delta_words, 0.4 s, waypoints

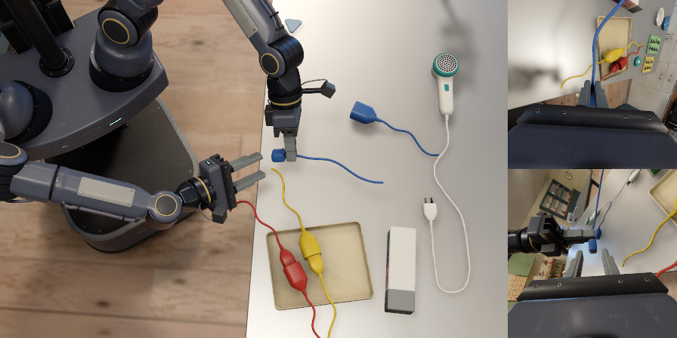R -46 1253 501, 82 26 50, 10 80 -59, 35. L 27 1261 532, 9 81 -58, -12 -57 -81, 7. Camera 1401, -4 93 37, 100 4 0

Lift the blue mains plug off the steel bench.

R right 44 down 14 away 27 tipaway 0 L right 0 close 7
